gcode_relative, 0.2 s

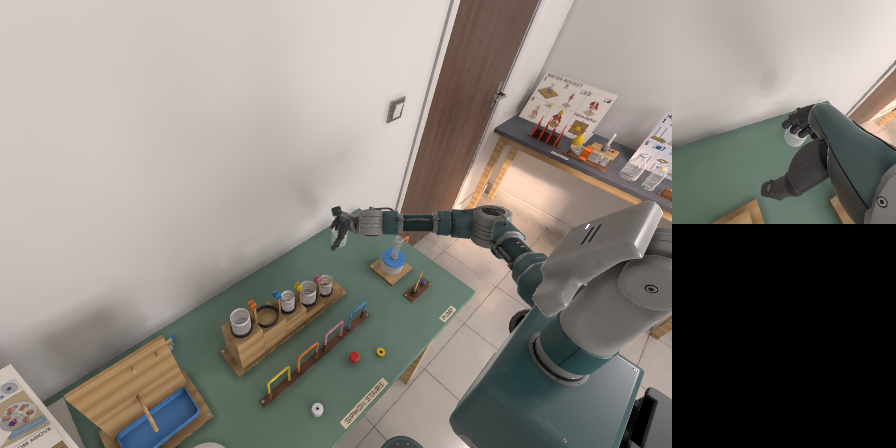R 684 -218 151, 29 30 -91, 70 -71 -1, 82, tips 15 -2 124, 21 95 125, 4 95 125, -13 95 122, -28 96 107. Base. Camera 138 408 1005, 47 -54 -69, -70 -71 8

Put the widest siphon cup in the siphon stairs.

G91 G1 X11.1 Y-27.4 Z-12.0 A1.8 B-1.9 C-7.5 S82.0
